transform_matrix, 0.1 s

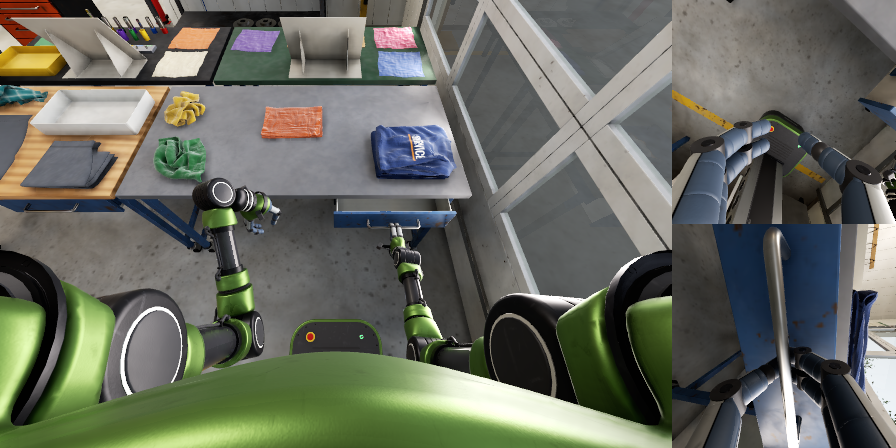R 569 -248 714, 97 0 -26, 26 0 97, 0, tips 0 -3 143, 12 1 145, -12 1 145. L 463 232 932, 0 0 -100, 49 -87 0, 30, tips 0 24 145, 12 -23 147, -12 -23 147. Base. Head 0 62. Camera 99 0 1627, 47 0 -88, 0 -100 0
right matrix: 0.002 0.259 0.966 0.569 1.000 -0.003 -0.001 -0.248 0.003 0.966 -0.259 0.714; gripper: 0.000; thumb: 0.000 -0.003 0.143; index: 0.012 0.001 0.145; middle: -0.012 0.001 0.145
left matrix: 0.870 0.494 0.001 0.463 0.494 -0.870 -0.002 0.232 0.000 0.002 -1.000 0.932; gripper: 0.030; thumb: 0.000 0.024 0.145; index: 0.012 -0.023 0.147; middle: -0.012 -0.023 0.147
base: 0.000 0.000 0.000
head: 0.000 1.083

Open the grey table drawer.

right matrix: 0.002 0.258 0.966 0.540 1.000 -0.003 -0.002 -0.247 0.003 0.966 -0.258 0.716; thumb: 0.000 0.016 0.131; index: 0.012 -0.015 0.136; middle: -0.012 -0.013 0.137
left matrix: 0.870 0.494 0.002 0.462 0.494 -0.870 -0.002 0.232 0.001 0.003 -1.000 0.932
head: 0.002 1.083
